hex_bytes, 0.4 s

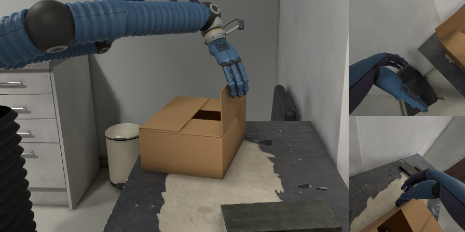R 172 330 1184, 24 97 6, 18 1 -98, 30, tips 15 19 145, 23 64 142, 6 64 142, -11 65 138. L 22 184 1640, 0 100 0, -99 0 12, 116, tips 15 27 139, 23 -111 142, 6 -111 142, -10 -112 137. Camera 556, -1 32 95, 100 4 0

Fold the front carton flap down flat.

4CC6538B4800800801BD68008008008008008008008008008008008008037F6806800800801000800800800800800800800800800800800800
